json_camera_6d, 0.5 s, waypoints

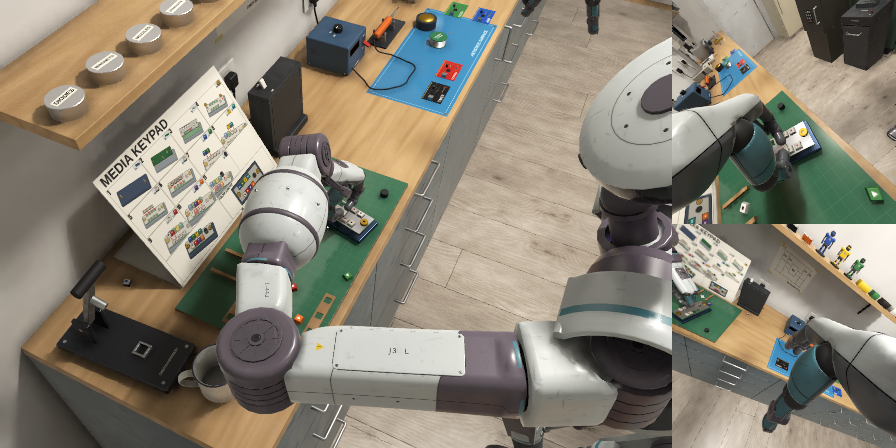R 480 -442 1280, -1 64 77, -86 -40 32, 119, tips 21 -14 152, 30 130 154, 6 130 155. L 15 -28 1358, -6 70 71, -60 54 -59, 2, tips 24 -41 134, 27 -71 136, 9 -55 81. Camera 1097, 1 -64 -77
{"right": {"position": [0.480, -0.442, 1.280], "rotation": [-0.514, 0.655, -0.554, -0.858, -0.398, 0.324], "gripper": 0.119, "thumb": [0.021, -0.014, 0.152], "index": [0.030, 0.130, 0.154], "middle": [0.006, 0.130, 0.155]}, "left": {"position": [0.015, -0.028, 1.358], "rotation": [0.799, 0.460, -0.387, -0.598, 0.543, -0.590], "gripper": 0.002, "thumb": [0.024, -0.041, 0.134], "index": [0.027, -0.071, 0.136], "middle": [0.009, -0.055, 0.081]}}

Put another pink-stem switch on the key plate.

{"right": {"position": [0.480, -0.443, 1.279], "rotation": [-0.514, 0.654, -0.556, -0.858, -0.400, 0.323], "gripper": 0.119, "thumb": [0.021, -0.014, 0.152], "index": [0.030, 0.130, 0.154], "middle": [0.006, 0.130, 0.155]}, "left": {"position": [0.027, -0.053, 1.404], "rotation": [0.778, 0.489, -0.394, -0.624, 0.530, -0.575], "gripper": 0.000, "thumb": [0.025, -0.046, 0.132], "index": [0.028, -0.066, 0.133], "middle": [0.009, -0.055, 0.081]}}
